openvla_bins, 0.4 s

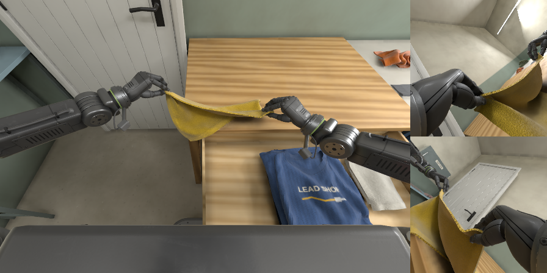R 195 -84 501, -54 -15 83, -43 -79 -43, 1, tips 13 29 106, 19 43 106, 2 42 107, -11 38 102, -24 40 92. L -125 -147 496, 62 -8 78, -49 74 46, 0, tips 12 -33 105, 17 -43 106, 4 -41 106, -11 -38 102, -23 -40 92. Base. Head 0 57. Camera 636, 0 -54 -84

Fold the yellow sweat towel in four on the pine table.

147 114 89 123 129 120 1 128 128 128 128 128 128 128 128 128 128 128 128 128 128 128 143 140 91 123 130 139 0 128 128 128 128 128 128 128 128 128 128 128 128 128 128 128 128 128 128 128 128
